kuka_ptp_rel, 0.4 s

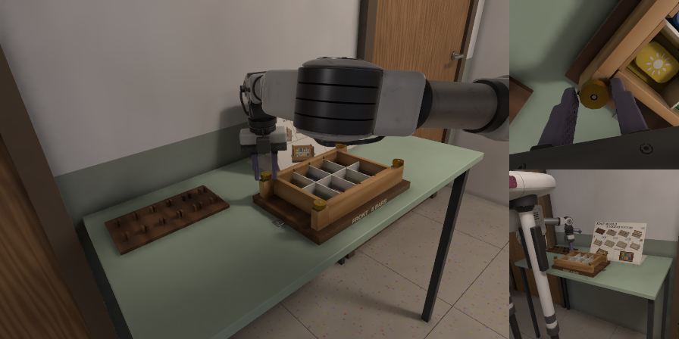R joints -69 100 97 100 81 82 10, 726 172 85, 0 0 -100, -64 -77 0, 35. Torso joints 637. Base. Camera 168 612 445, 73 -53 -44, -61 -79 -7

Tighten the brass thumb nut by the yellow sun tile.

PTP_REL {A1 0.27, A2 2.80, A3 2.39, A4 0.41, A5 -2.15, A6 -3.10, A7 -50.98}
